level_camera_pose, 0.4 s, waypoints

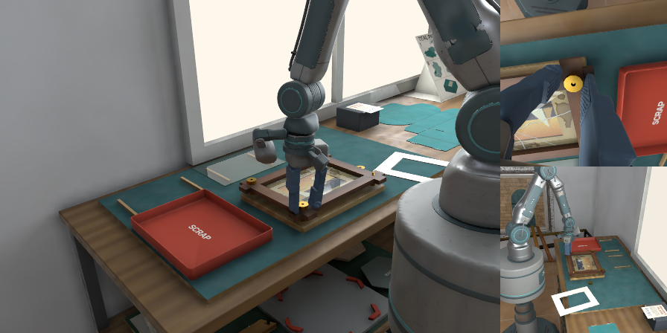R 77 485 870, -5 100 -2, -96 -6 -26, 32. Base. Camera 557, -2 40 91, 100 6 0
R519621467495600498404494474032 B500500500

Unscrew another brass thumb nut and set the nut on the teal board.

R520621470496600504419494558032
